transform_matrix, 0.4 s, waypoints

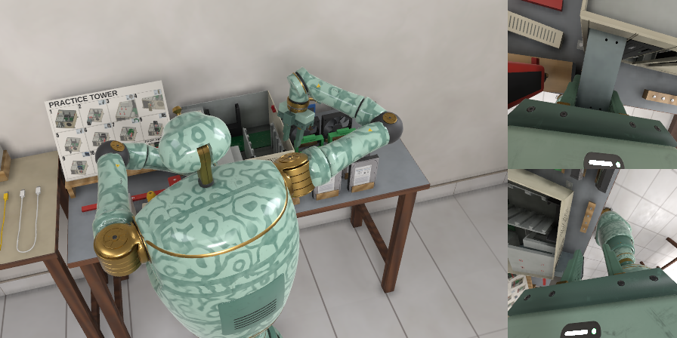R 323 -389 1081, -6 20 -98, -94 -33 -1, 38. L 407 -102 898, 33 -9 -94, -25 -97 0, 41. Base. Camera -793 260 2238, 65 -29 -70, -46 -88 -6
right matrix: 0.328 -0.943 -0.058 0.323 -0.922 -0.333 0.198 -0.389 -0.206 -0.012 -0.979 1.081; gripper: 0.038
left matrix: 0.908 -0.252 0.334 0.407 -0.236 -0.968 -0.088 -0.102 0.345 0.001 -0.939 0.898; gripper: 0.041
base: 0.000 0.000 0.000

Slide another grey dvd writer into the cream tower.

left matrix: 0.909 -0.251 0.332 0.453 -0.235 -0.968 -0.088 -0.114 0.344 0.001 -0.939 0.898; gripper: 0.058
